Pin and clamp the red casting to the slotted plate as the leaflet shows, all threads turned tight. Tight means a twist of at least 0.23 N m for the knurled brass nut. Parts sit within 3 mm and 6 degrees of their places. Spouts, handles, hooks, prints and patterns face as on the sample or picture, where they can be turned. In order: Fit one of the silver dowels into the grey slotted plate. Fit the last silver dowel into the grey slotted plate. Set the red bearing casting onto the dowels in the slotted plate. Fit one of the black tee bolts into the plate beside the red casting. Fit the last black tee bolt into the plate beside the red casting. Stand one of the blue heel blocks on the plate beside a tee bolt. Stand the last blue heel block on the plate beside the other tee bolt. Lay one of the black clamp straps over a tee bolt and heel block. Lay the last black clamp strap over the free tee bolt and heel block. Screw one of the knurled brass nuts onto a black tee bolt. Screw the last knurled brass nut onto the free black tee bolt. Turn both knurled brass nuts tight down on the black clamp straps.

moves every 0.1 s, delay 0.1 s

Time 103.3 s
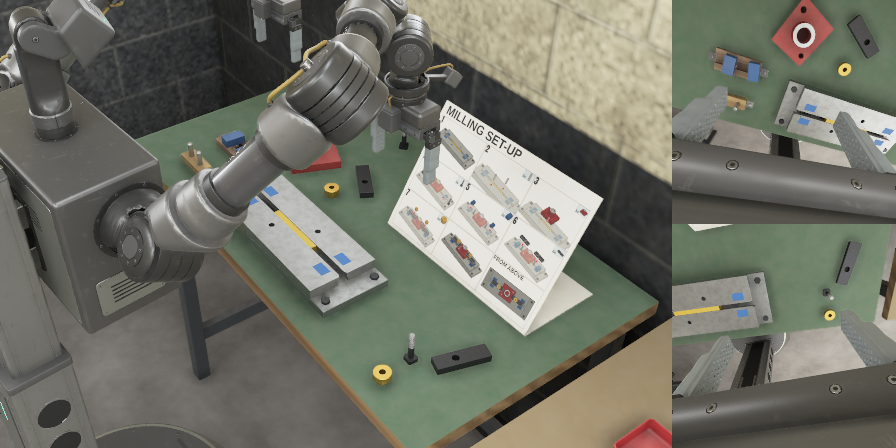C539 R531707543500600500565500424110e505638486 L471717661500600500565500424110e411649639

hold
R500500499
R501498496501500499500
R504496491502499498500
R506494484503499498500e494498481
R508492478504499497500e491497473
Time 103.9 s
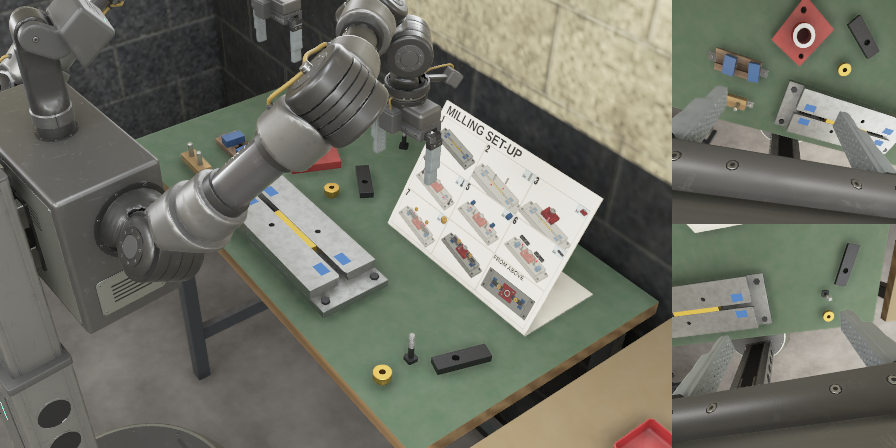C539 R532706541502600502566500425110e504638481 L471717661500600500565500424110e411649639

R508491473505498496500e490498465
R508491469507497495500e489501458
R508493466508496495500e486505452
R506496464509495495500e485510450
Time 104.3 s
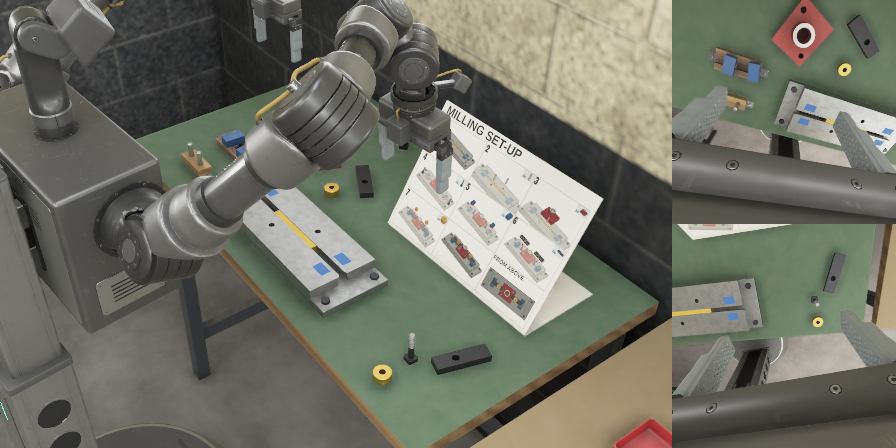C539 R536703529507599511568503427110e500639464 L471717661500600500565500424110e411649639

R504499465510494495500e485515447
R501503468511493495500e486522446
R498507472512492495500e487528447
R496511479513490495500e488534451
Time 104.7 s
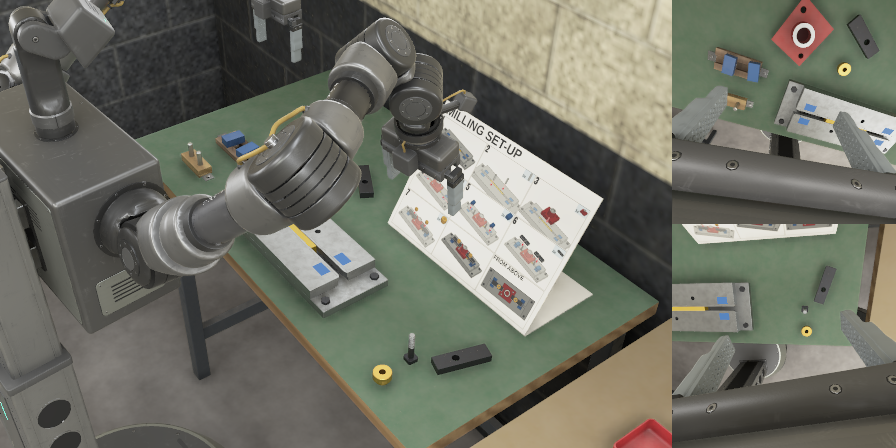C539 R538703515512596527575509435110e494648441 L471717661500600500565500424110e411649639

R493513488513488495500e491538456
R490515496514486494500e494542461
R488515504514485494500e498545466
R485515512514485494500e502546474
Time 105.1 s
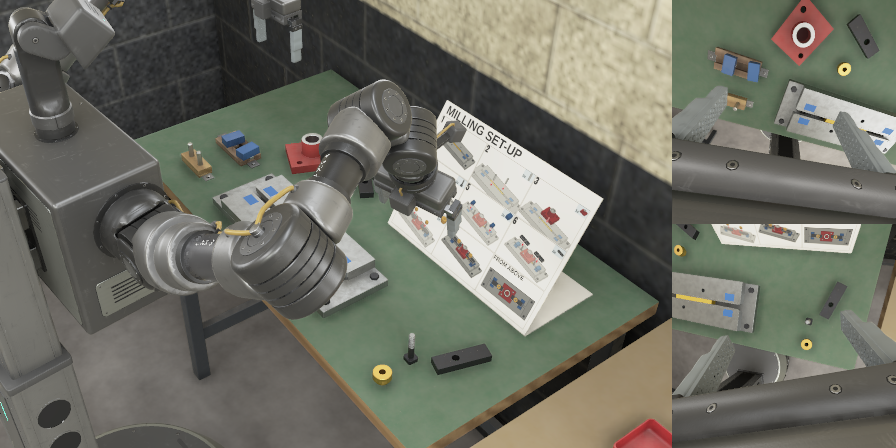C539 R535708510512588545585514449110e492660428 L472717660500600500565500424110e411649639

R483513518514484494500e505545481
R482510523513484493500e508543487
R481506525512484493500e511539493
R480504526511485494500e512534498
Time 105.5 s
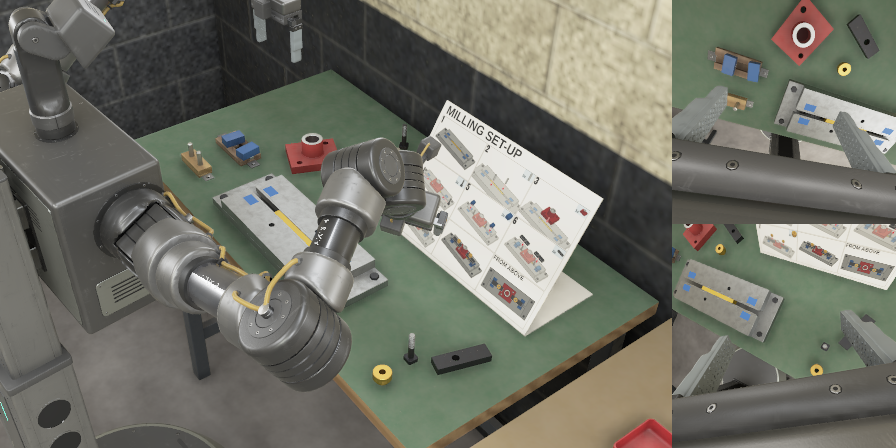C539 R528713517507576564595514473110e494679419 L472717660500600500565500424110e411649639

R481501525510486494500e513530502
R481500522509488494500e511526503
R484499519508490495500e509521503
R487498515506492496500
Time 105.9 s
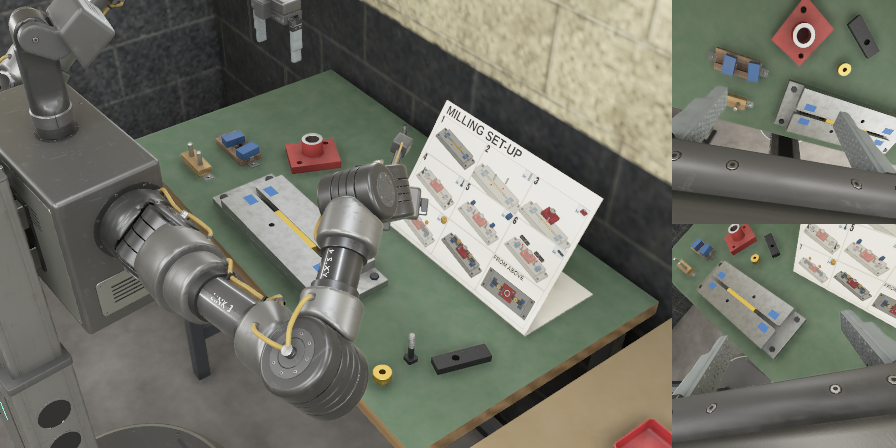C539 R519714528499565576600506496110e500694419 L472717661500600500565500424110e411649639

R491499510504494498500
R495499505502497499500
hold
hold
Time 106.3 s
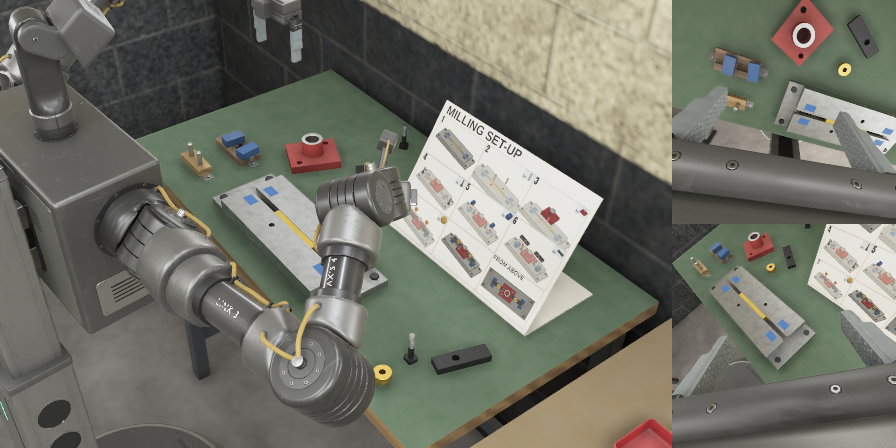C539 R516714531495561579600504503110e501695420 L472717661500600500565500424110e411649639

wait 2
R500501501
R499502502500499500500e505507502
R499505503500498501500e506508504
R498507505501497502500e507510505
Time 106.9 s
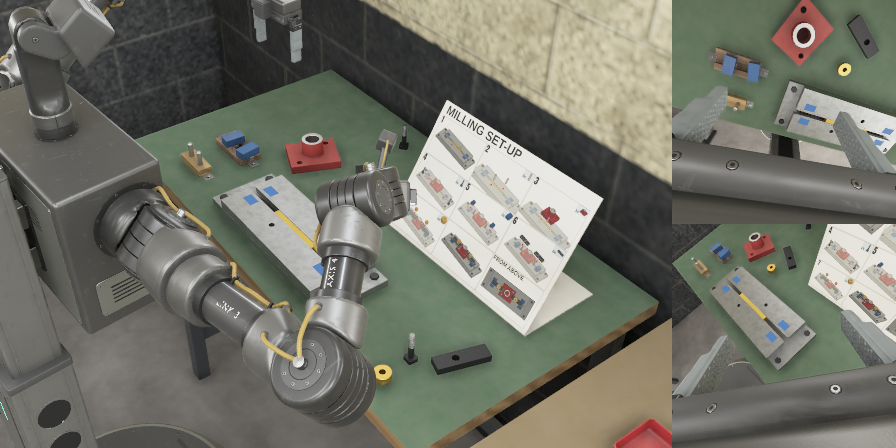C539 R516714532494561579600503504110e502697421 L471717661500600500565500424110e411649639

R497510507501497502500e508512506
R496510510501496502500e511513508
R495512512501494502500e513514511
R493514514500493502500e514515514
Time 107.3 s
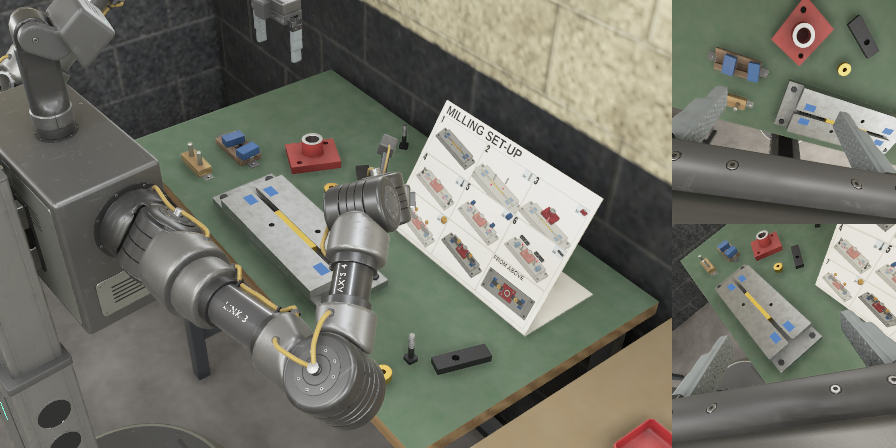C539 R515719535488559580599507510110e506703424 L471717661500600500565500424110e411648639

R491516517500491502500e516514516
R489515520500490501500e518513521
R487516522499489501500e521511524
R484517523497488500500e524506528
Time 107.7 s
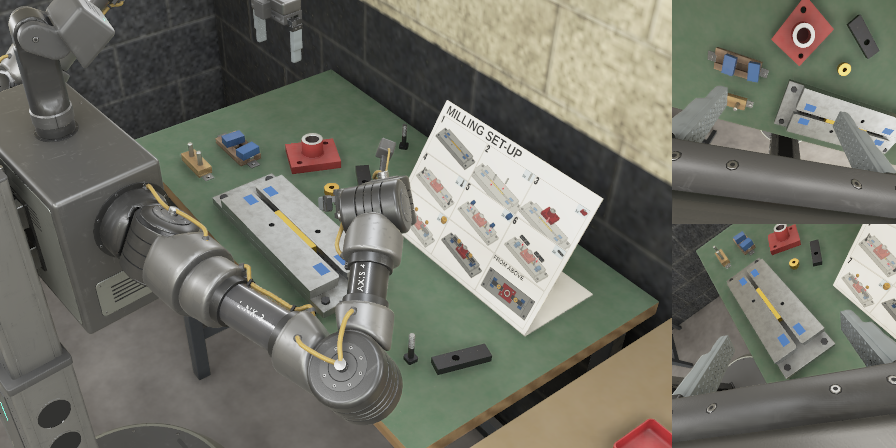C539 R510725542476559577597509523110e514708433 L472717661500600500565500424110e411649639

R483517523496487498500e522501531
R481517523495486497500e522496534
R481518522494485496500e522491536
R482518519493485495500e520485536
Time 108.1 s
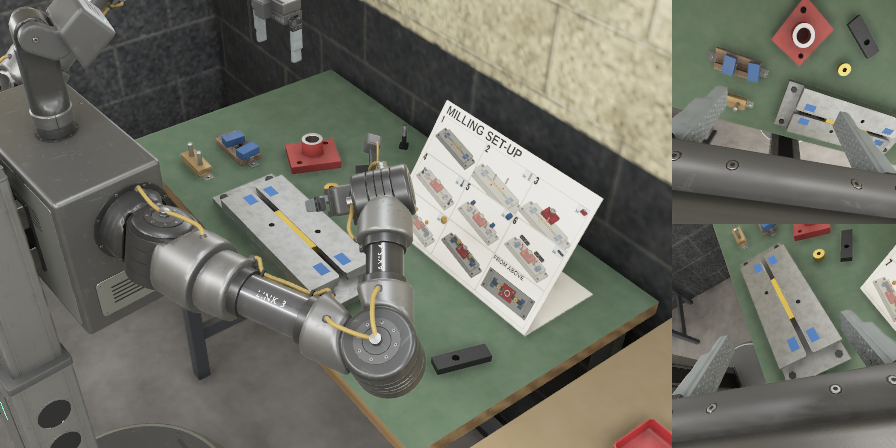C539 R504732551465563569592509538110e521708443 L472717661500600500565500424110e411649639

R483518515492485493500e517479536
R486518511490486491500e515473536
R490518507489487490500e511468536
R495516502488488489500e507464533
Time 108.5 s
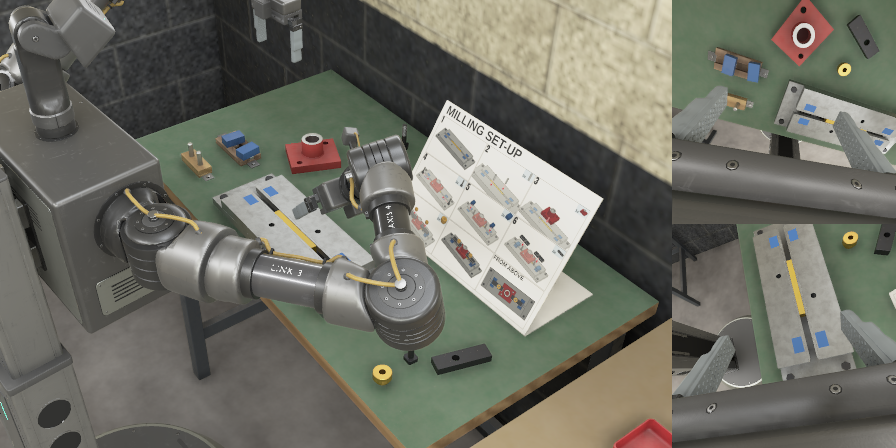C539 R497739557459574553582505557110e528700459 L472717661500600500565500424110e411649639

R501515497488489488500e503462530
R506513492487491487500e499460528
R511510489487493487500e495458524
R515507486487494487500e492459521
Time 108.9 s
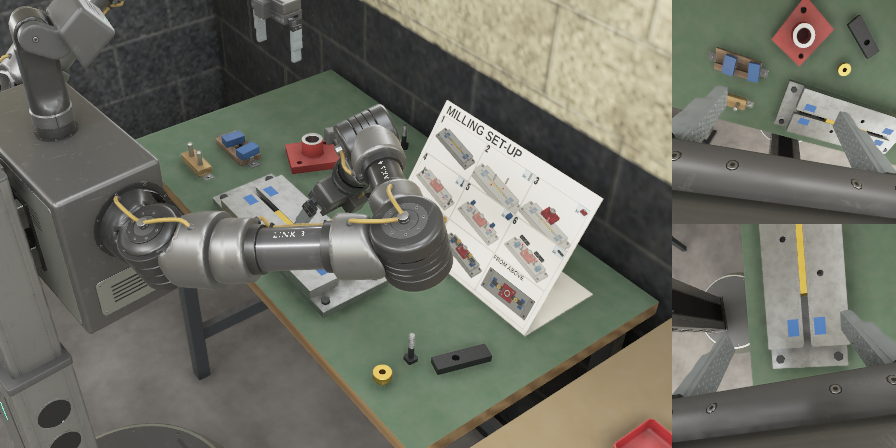C539 R497746557466588533573503568110e529684471 L472717661500600500565500424110e411649639

R518504484488495487500e489460518
R520501483489497487500e488463515
R521498482490498488500e486465512
R520496482490499489500e486469510
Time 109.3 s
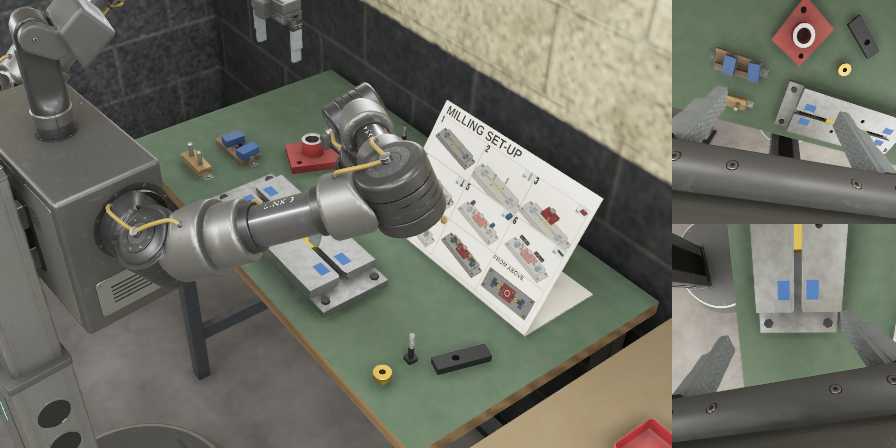C539 R504748551481597516568501573110e525668478 L471717661500600500565500424110e411649639

R518495483491499491500e487474508
R517494485493500492500e488477506
R514494487495500493500e489482504
R510495490496501495500e492487503
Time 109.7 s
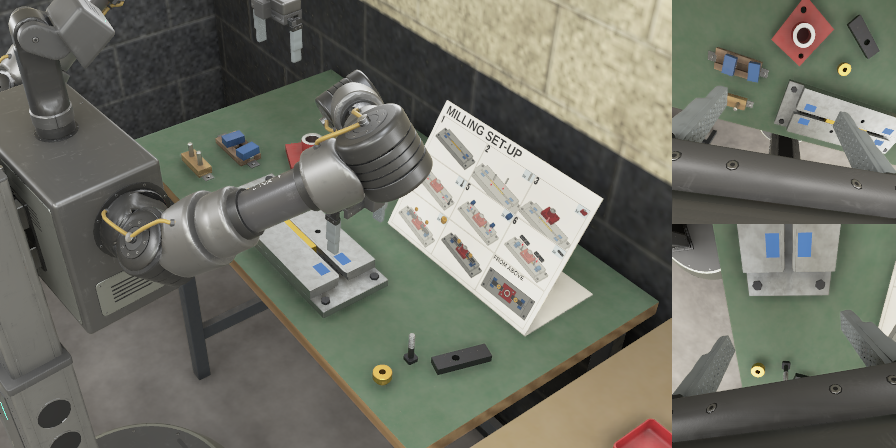C539 R512746544495600504568501574110e519657481 L471717661500600500565500424110e411649639

R506497494497501497500e495492502
R503498497e497495502
hold
hold
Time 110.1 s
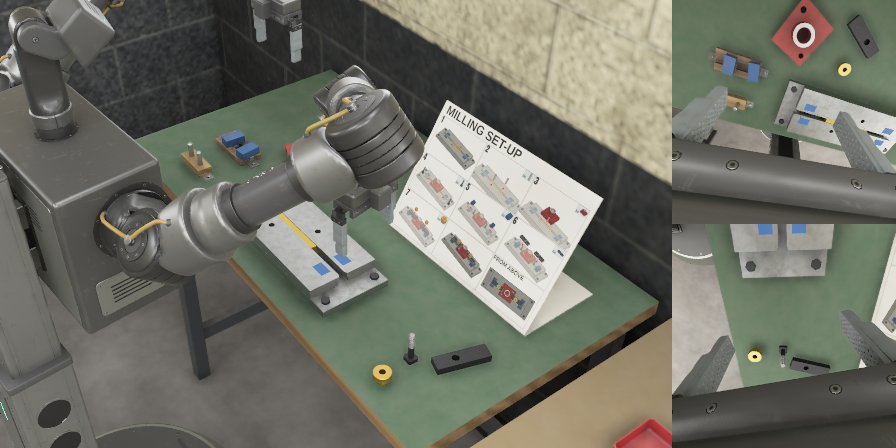C539 R516744541500600500568500573110e517653482 L471717661500600500565500424110e411649639

L499500499
L495503498500503500500
L489509496500507500500e483493510
L479518491500513500500e472492520
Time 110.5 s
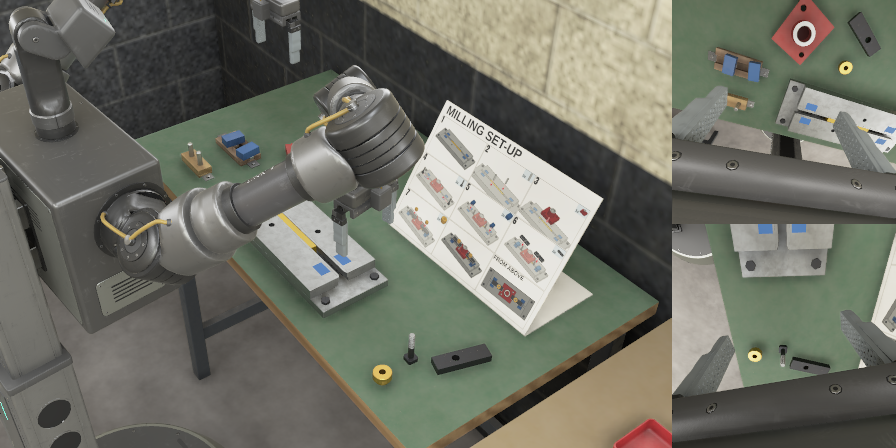C539 R516744541500600500568500573110e517653482 L470718660500600500562500421110e408648641

L469526487500518500460e465496529
L461533483500523500460e462502534
L457538482499526500460e463506533
L455540480499528500460e467509529
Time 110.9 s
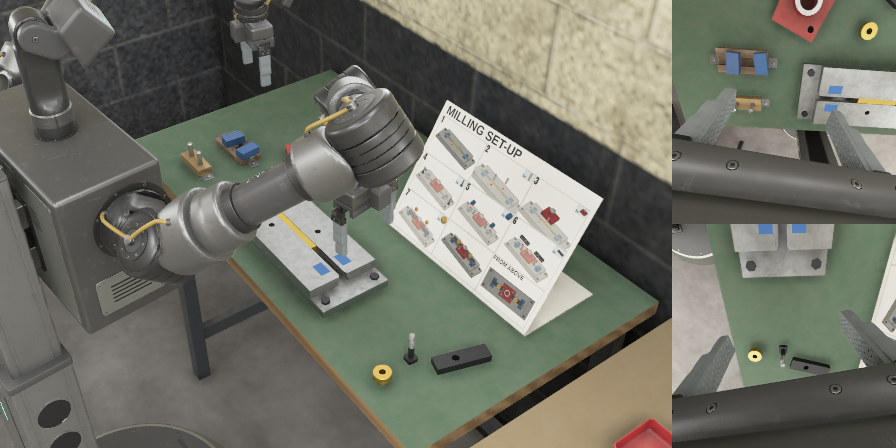C539 R515744541500600500568500573110e517653482 L455731653500600500535500406079e393648653

L455541479499529500460e471511525
L455540479500528500464
L455540479500528500500
R500500500 L454540480500528501500
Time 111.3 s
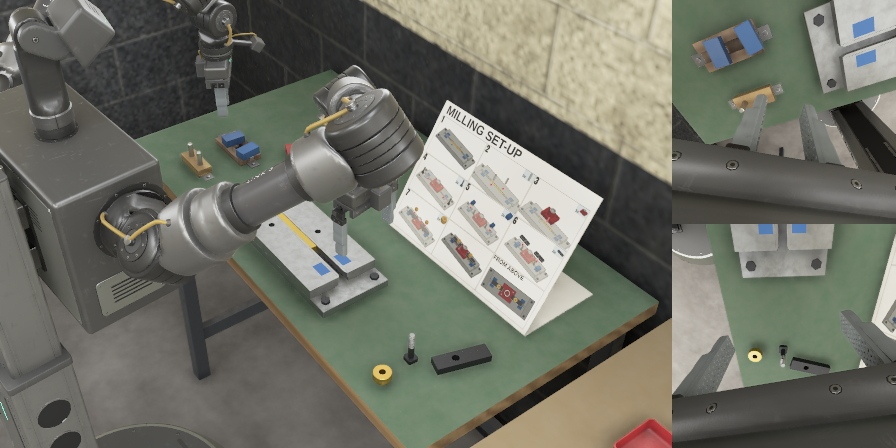C539 R516744541500600500568500573110e517653482 L439746645501600501500501400029e384651661

L455539480499528501500
L459536482499525501500e494516513
L465530484500521500500e499514510
L475522488500516500500e501512507
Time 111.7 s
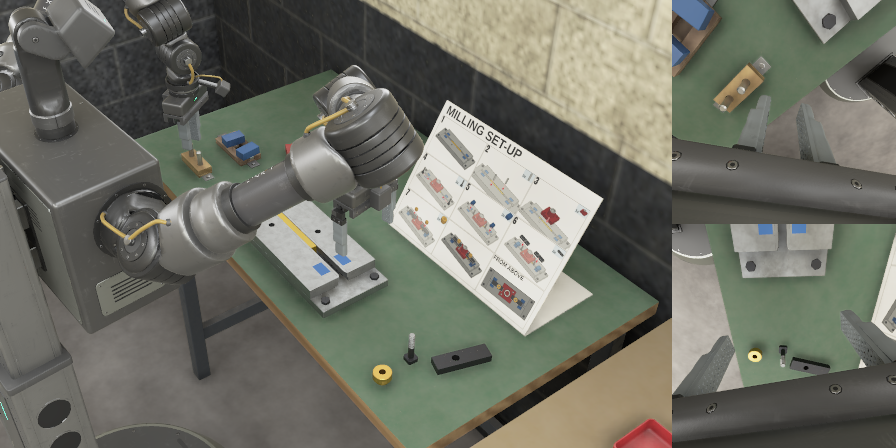C539 R516744541500600500568500573110e517653482 L422762637500600500463500407028e380658667

L485513493500510500500
L493506497
hold
L500500500
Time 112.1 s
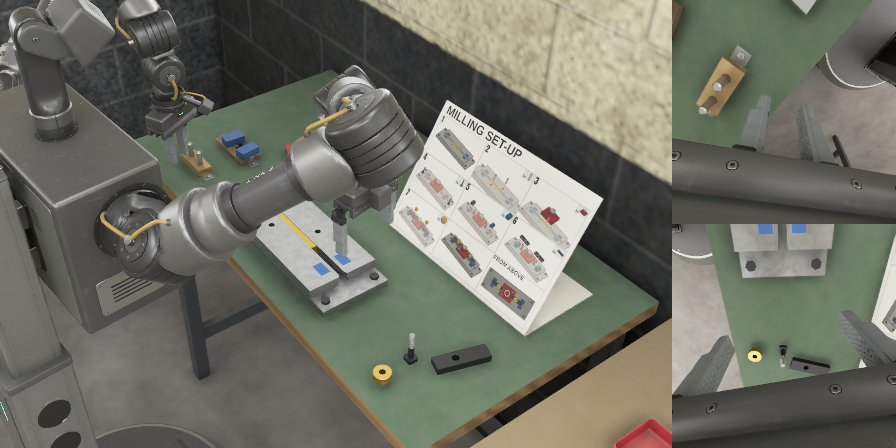C539 R516744541500600500568500573110e517653482 L416767634500600500452500413028e380662670

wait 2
B502500496
B508500485
B516500468
L503501500 B523499453
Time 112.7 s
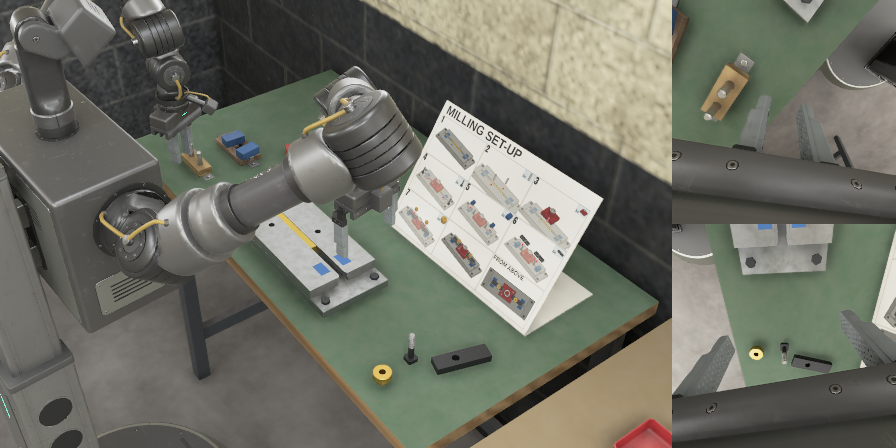C539 R517744538500600500570500571110e517653481 L420767635501600500449501414028e383662671

R503502499 L504501500500501501500 B529498441
B533498435
R501500498 L501499499 B535498433
B534498433
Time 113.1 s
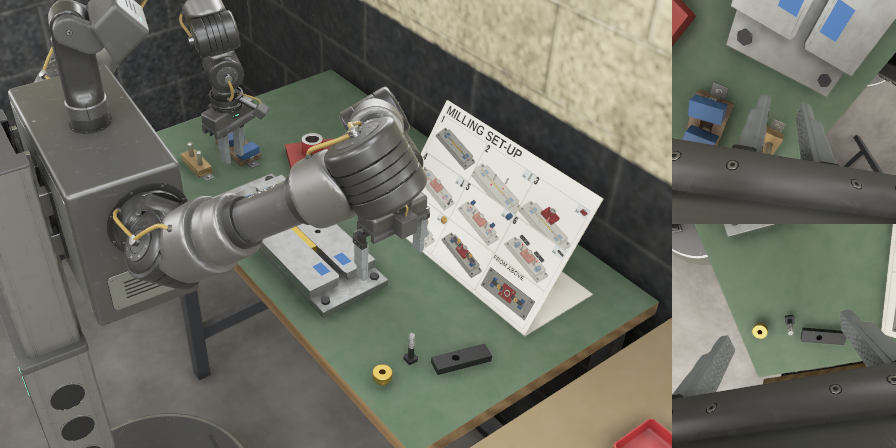C539 R529744519500600500583500555110e516653462 L454767633500600500432500427028e427662676

B531498438
B526499448
B520499462
B512499476
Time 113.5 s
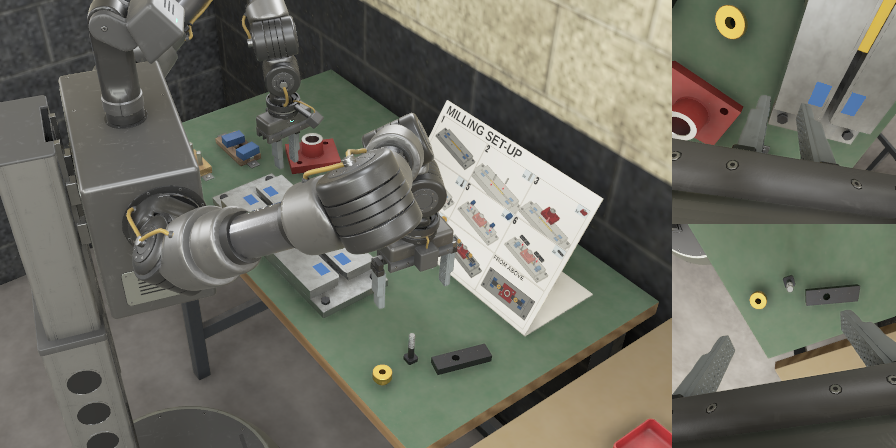C539 R535744504500600500591500542110e514653450 L477767628500600500422500437028e454662675

R498499502 L497500501 B504500494
B500500511
B499500525
R500499502 L499500502499499500500 B499500539
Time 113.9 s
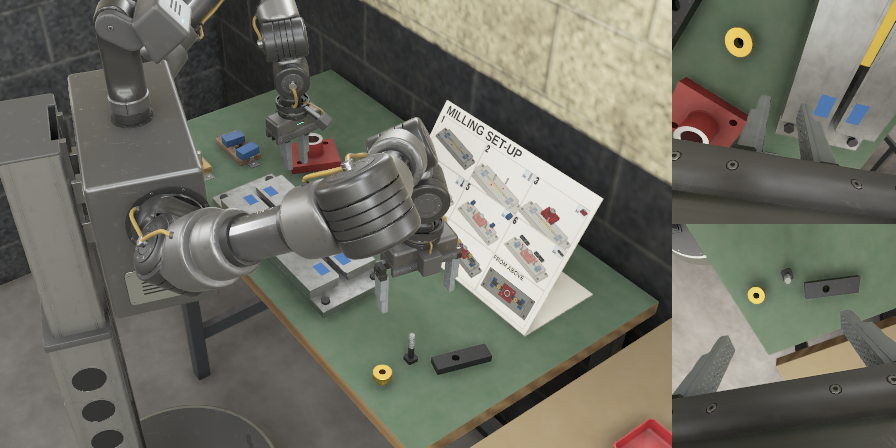C539 R536744506500600500590500543110e516653451 L478767629500600500422500437028e458662675

R501500502 B500500550
R500500502500499500500 B501500560
L499500501 B500500567
R499500501 B500500573
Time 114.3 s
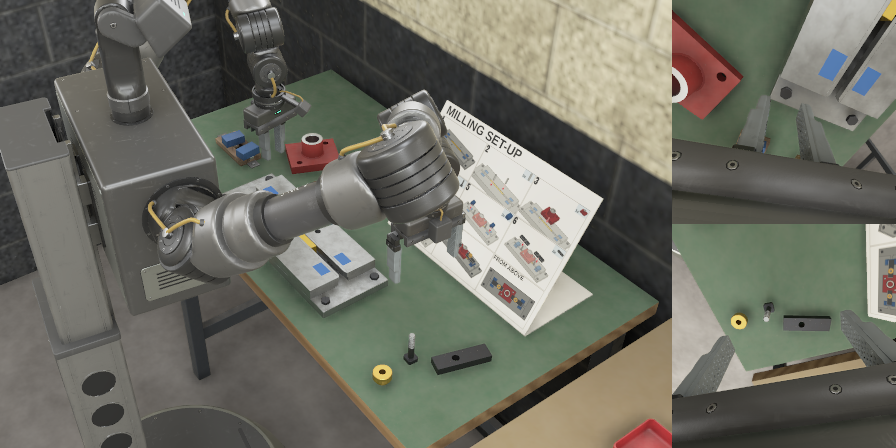C539 R541744529500600500581500558110e530653471 L462767640500600500435500424028e433662682

R499499501 B500500575
B500500575
B500500570
B500500564
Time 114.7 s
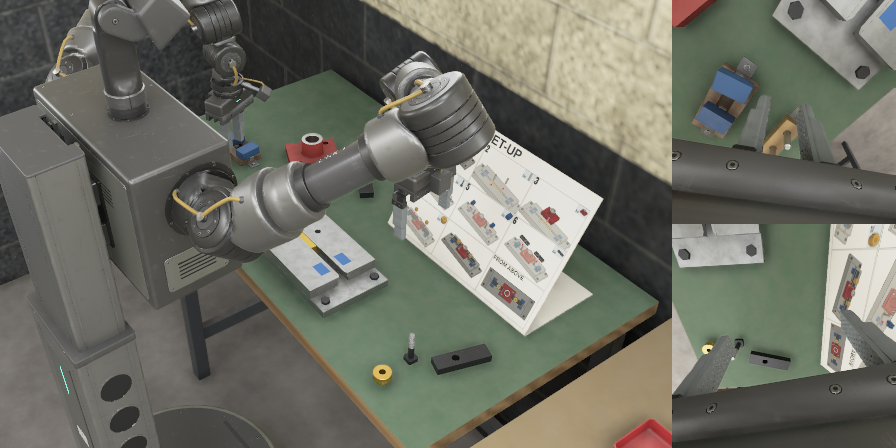C539 R541744558500600500566500575110e543653500 L439767650500600499453500412028e402662684

B500500556
R500500498 B500500544
B500500532
B500500518
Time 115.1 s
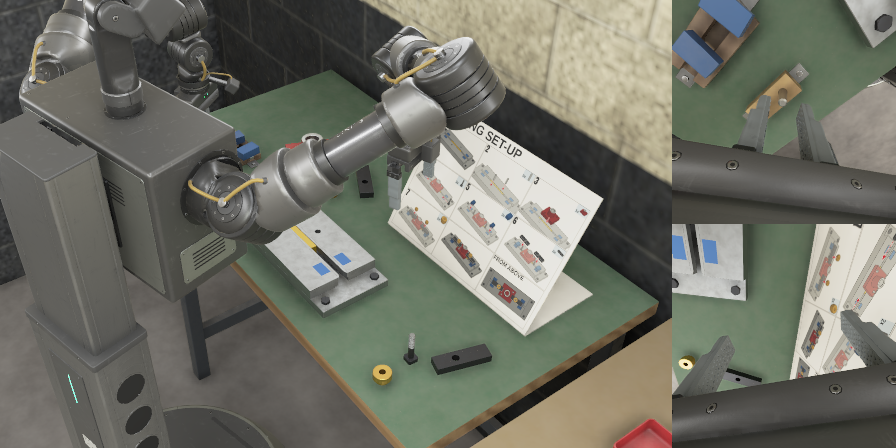C539 R538744575500600500556500583110e548653516 L425767652500600500465500406028e386662682

L502500499
R501500498
hold
hold
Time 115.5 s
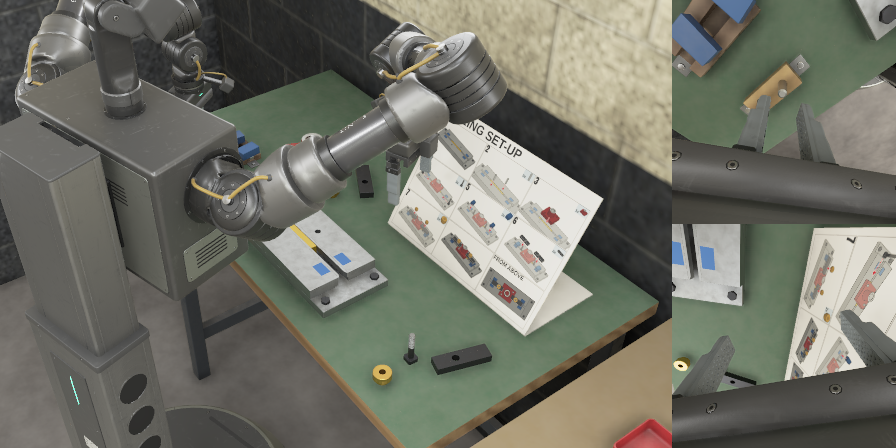C539 R537744577500600500554500584110e549653520 L423767653500600500467500406028e382662682

hold
L499504501
L499510501
L500518501e506520509
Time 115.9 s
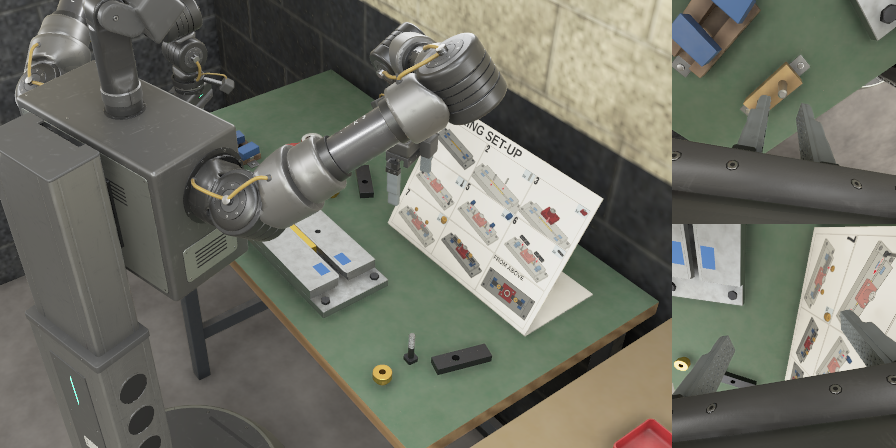C539 R537744577500600500554500584110e549653519 L423768653500600500467500406028e382663682

L500523501e506529512
L499524501e505528511
L499520501
L500513500
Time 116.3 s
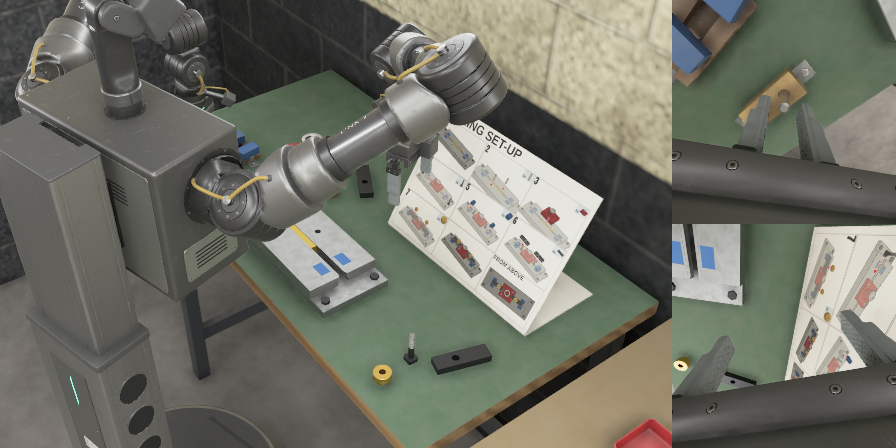C539 R537744577500600500554500584110e549653519 L423777653500600499467499406028e384673686

L500507499501500500472
hold
hold
hold
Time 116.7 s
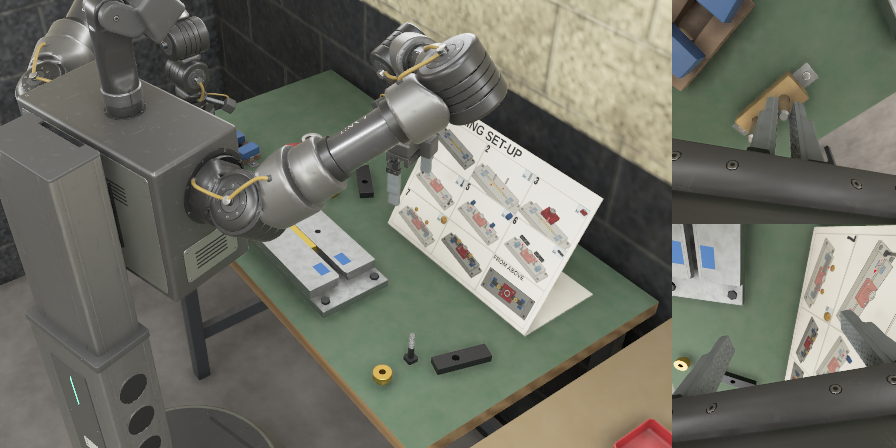C539 R537744577500600500554500584110e549653519 L423780653500600500467500406010e386676687

hold
L500495500
L500489500
L500479499
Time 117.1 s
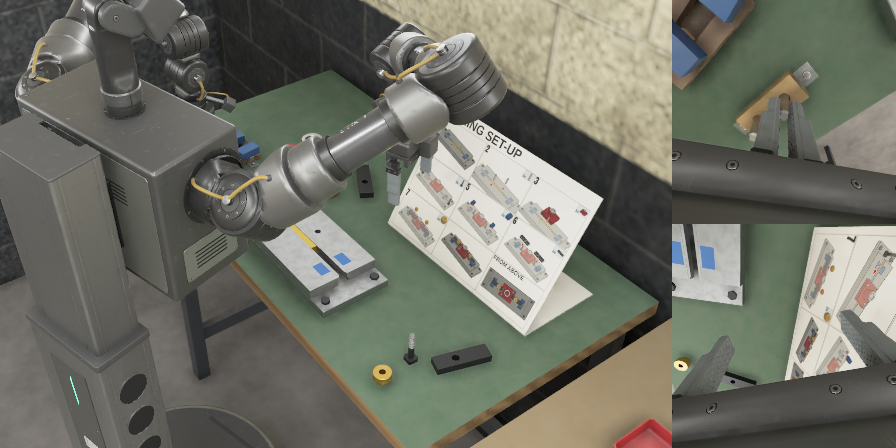C539 R537744577500600500554500584110e549653519 L423778653500600500467500406010e385674686

L502470497
L508465489500501500500
L515468479500502500500
L525476465e535473477
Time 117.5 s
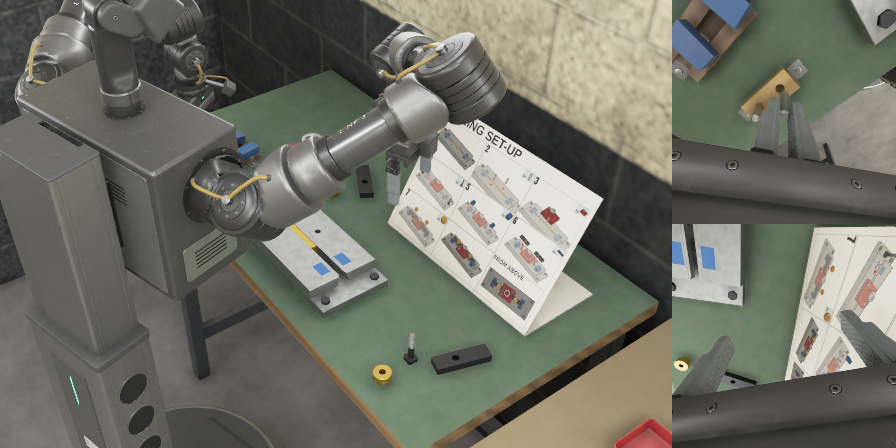C539 R537744577500600500554500584110e549653520 L426765649500600500466501406010e386663681

L532486455499502500500e551479472
L537492448499503500500e560484467
L538495446
L539496444500502500500
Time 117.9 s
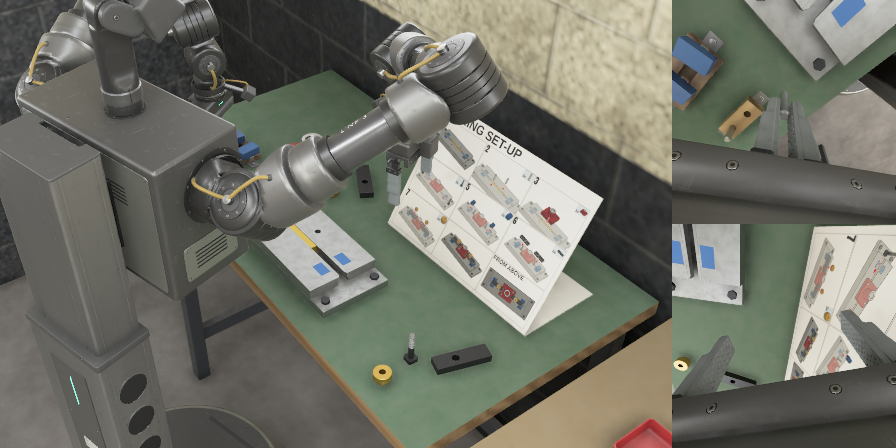C539 R537744577500600500554500584110e549653520 L439761632500600500463500407010e402657673

L539496444500503500500
L539496444e548497454
L539496445499502499500e541498453
L535496450499502499500e534499457
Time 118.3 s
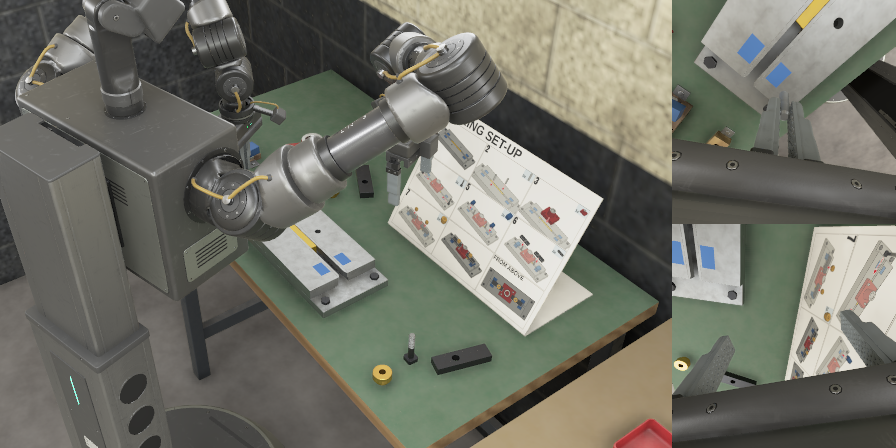C539 R537744577500600500554500584110e549653520 L456759609499600501461500408010e426655655

L529496458e527501463
L521497470500501499500e518501473
L513498482500501500500e510501483
L506499492
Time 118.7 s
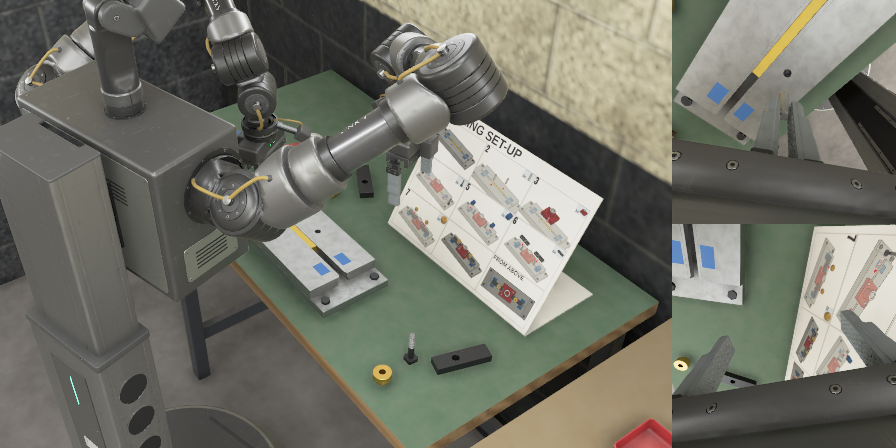C539 R537744577500600500554500584110e549653520 L468758593500600500458500409010e439655638

L502500498
hold
hold
hold
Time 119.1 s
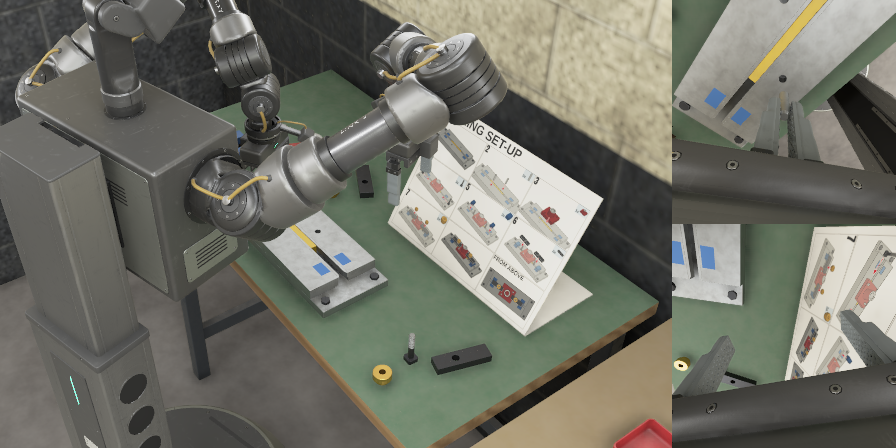C539 R537744577500600500554500584110e549653519 L468758592500600500458500409010e440655637

L500504500
L500510501
L500518501
L501525501
L500526501
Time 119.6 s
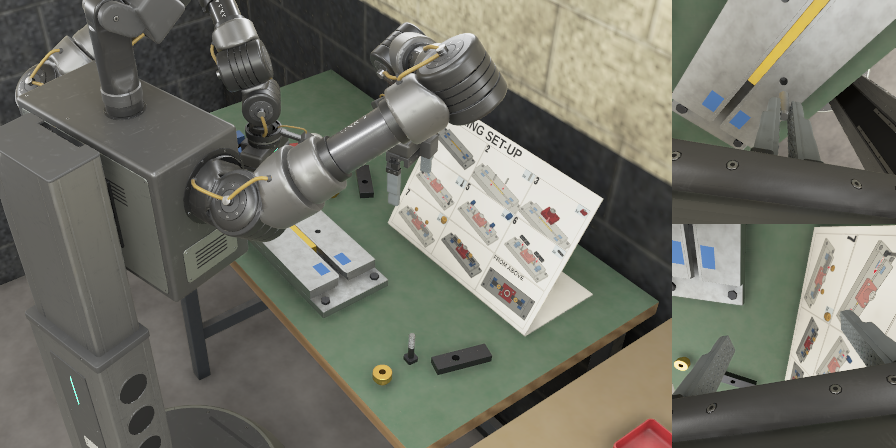C539 R537744577500600500554500584110e549653519 L468763592500600500458500409010e443660637

L500523501
L500519501
L500518500e507511498
L500519500
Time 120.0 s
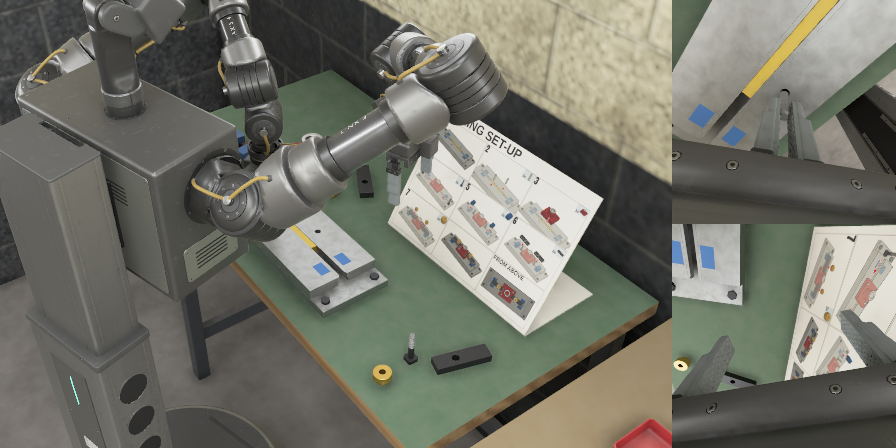C539 R537744577500600500554500584110e549653519 L469773593500600500458500409010e447667637

L500520500
L500519501
L499515501e506517504
L499513501
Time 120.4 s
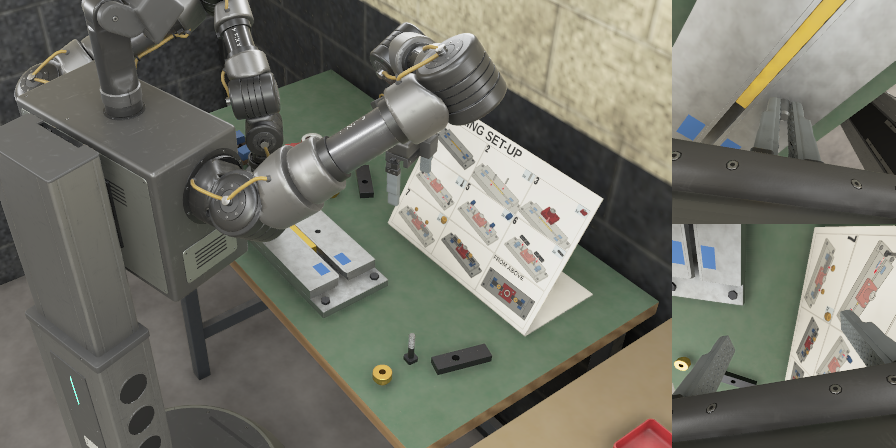C539 R537744577500600500554500584110e549653520 L469777593500600500458500409010e449670638

hold
L499510501e503512503
L499508501e502511506
L499505501e502508504
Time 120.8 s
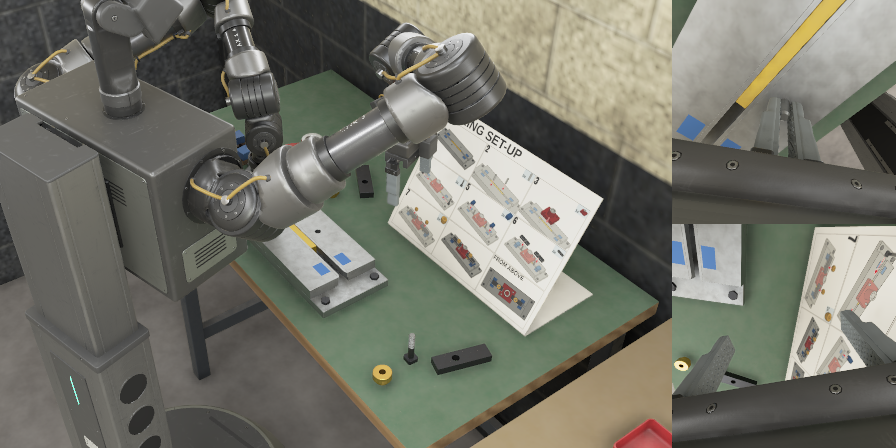C539 R537744577500600500554500584110e549653520 L469777593500600500458500409010e449671638

L499503501
L499502501
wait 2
L499502501500500500517
hold
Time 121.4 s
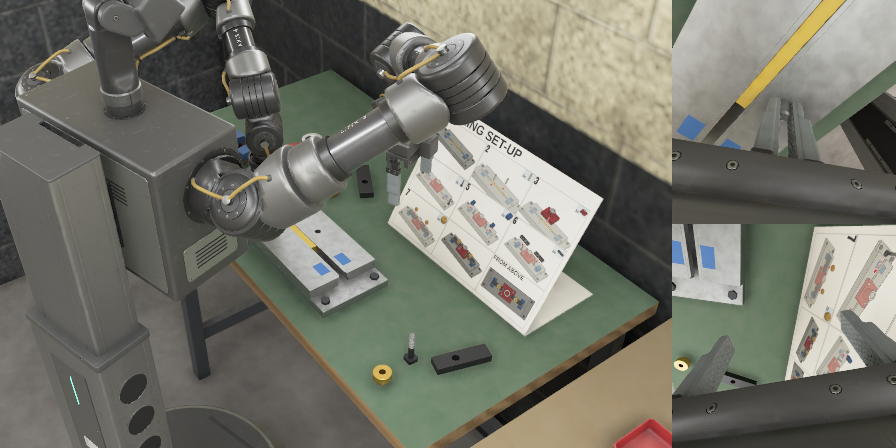C539 R537744577500600500554500584110e549653519 L469777593500600500458500409010e449673639

hold
hold
L500500500
hold
R498501503 L500498500
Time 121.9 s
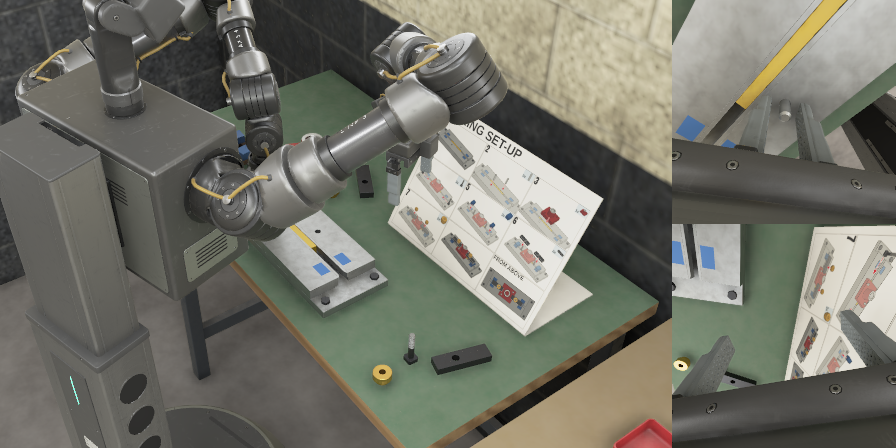C539 R537744577500600500554500584110e549653519 L469778593500600500458500409027e449673639

R495502508e504508509 L500494500
R490504518e504509520 L499487502
R484508529 L497480504
R478510541500500500464 L492477512
